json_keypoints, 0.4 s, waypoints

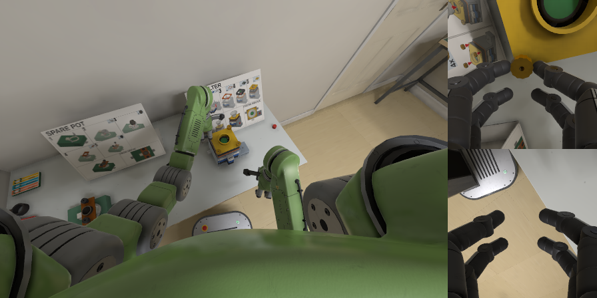R 237 -194 184, 0 0 -100, 95 -32 0, 37, tips 18 -27 146, 18 26 147, -18 26 146, -18 -26 146. L 532 3 159, 0 0 -100, -100 2 0, 22, tips 18 18 146, 18 -20 147, -18 -19 147, -18 19 147. Base. Camera 94 -12 859, 44 -7 -89, -17 -99 0
{"right": {"points": [236.7, -193.9, 303.9, 210.1, -184.7, 183.8, 264.0, -203.2, 184.0], "thumb": [18.1, -26.6, 146.0], "index": [18.4, 26.3, 146.5], "middle": [-18.4, 25.9, 146.3], "ring": [-18.4, -25.9, 146.4]}, "left": {"points": [532.0, 2.9, 279.2, 511.2, 3.6, 159.1, 553.2, 2.8, 159.2], "thumb": [18.4, 18.1, 146.4], "index": [18.4, -19.9, 146.6], "middle": [-18.4, -18.6, 146.6], "ring": [-18.4, 18.9, 146.6]}, "base": [0.0, 0.0, 0.000]}

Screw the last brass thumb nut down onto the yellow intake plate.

{"right": {"points": [236.7, -193.7, 303.9, 210.0, -184.5, 183.8, 264.2, -203.1, 184.0], "thumb": [17.9, -27.5, 146.8], "index": [18.4, 26.4, 146.6], "middle": [-18.4, 25.2, 146.4], "ring": [-18.4, -25.3, 146.5]}, "left": {"points": [533.4, 2.7, 278.2, 521.2, 3.7, 158.2, 545.9, 2.3, 158.2], "thumb": [18.4, 6.8, 141.2], "index": [18.4, -0.2, 138.4], "middle": [-18.4, -1.0, 139.4], "ring": [-18.4, 1.2, 139.3]}, "base": [0.2, 0.0, 0.000]}
